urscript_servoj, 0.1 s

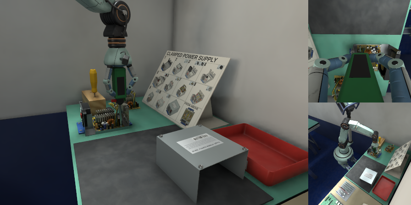R joints -23 7 101 -7 61 -125, 417 156 145, 1 -2 -100, -88 48 -2, 40, tips 0 -28 145, 26 16 146, -22 13 145. Torso joints 93. Base. Camera 247 -522 330, 39 87 -31, 91 -41 1
servoj([-0.3960, 0.1135, 1.7694, -0.1283, 1.0574, -2.1862])
rq_move(183)
set_thumb([0.000, -0.028, 0.145])
set_index([0.026, 0.016, 0.146])
set_middle([-0.022, 0.013, 0.145])
set_torso([0.093])
set_base([0.000, 0.000, 0.0000])

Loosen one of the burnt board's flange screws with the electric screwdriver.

servoj([-0.3939, 0.1241, 1.7765, -0.1274, 1.0433, -2.1866])
rq_move(209)
set_thumb([0.001, 0.001, 0.131])
set_index([-0.010, -0.007, 0.123])
set_middle([0.011, -0.006, 0.123])
set_base([0.000, 0.000, 0.0003])
